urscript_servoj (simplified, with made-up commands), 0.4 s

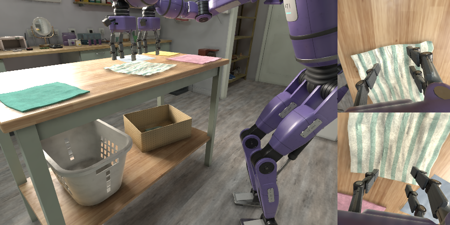R joints 75 52 -38 82 67 -100 151, 649 -216 923, 0 0 -100, 91 -41 0, 80. L joints 104 19 -65 35 -102 87 102, 732 -34 923, -1 0 -100, 91 -41 0, 77. Torso joints 458. Camera 471 881 1063, 6 -91 -41, -100 -7 1
right: servoj([1.3077, 0.9049, -0.6597, 1.4332, 1.1729, -1.7527, 2.6420])
right: rq_move(95)
left: servoj([1.8202, 0.3279, -1.1394, 0.6040, -1.7854, 1.5173, 1.7884])
left: rq_move(101)
set_torso([0.458])

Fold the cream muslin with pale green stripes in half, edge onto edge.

right: servoj([1.2604, 0.8819, -0.6936, 1.3983, 1.1362, -1.6713, 2.6350])
left: servoj([1.7870, 0.2546, -1.1599, 0.4752, -1.8014, 1.4360, 1.7158])
